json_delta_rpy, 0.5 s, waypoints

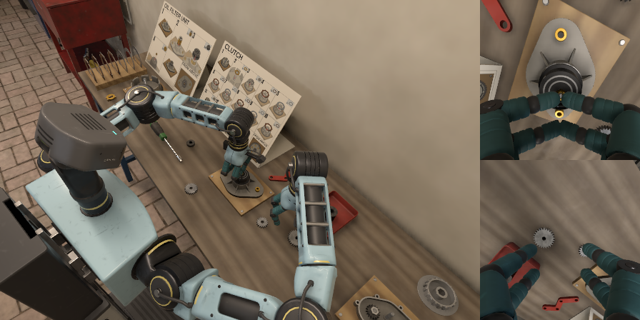R 396 -317 140, 0 0 -100, -55 84 0, 55, tips 18 -36 131, 19 35 131, -19 35 131, -19 -35 131. L 455 -71 68, 0 0 -100, -98 -21 0, 0, tips 19 9 108, 19 -8 108, -19 -5 108, -19 6 108. Base. Camera -21 -451 850, 51 40 -76, 66 -75 5

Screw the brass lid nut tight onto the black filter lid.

{"right": {"position": {"x": 0.0, "y": -0.5, "z": -0.2}, "rotation": {"roll": -0.1, "pitch": 0.0, "yaw": 0.0}, "grip": 0.50, "thumb": {"thumb_x": 0.0, "thumb_y": -0.1, "thumb_z": 0.0}, "index": {"index_x": 0.0, "index_y": -0.3, "index_z": 0.0}, "middle": {"middle_x": 0.0, "middle_y": 0.7, "middle_z": -0.1}, "ring": {"ring_x": 0.0, "ring_y": -0.2, "ring_z": 0.0}}, "left": {"position": {"x": 15.9, "y": -3.9, "z": -1.6}, "rotation": {"roll": 0.2, "pitch": 0.3, "yaw": -48.8}, "thumb": {"thumb_x": 0.0, "thumb_y": -6.1, "thumb_z": -4.2}, "index": {"index_x": 0.0, "index_y": 11.7, "index_z": -9.2}, "middle": {"middle_x": 0.0, "middle_y": 9.8, "middle_z": -7.5}, "ring": {"ring_x": 0.0, "ring_y": -9.9, "ring_z": -7.4}}, "base": {"forward": 0.5, "left": 0.1, "turn_left": 0.0}}
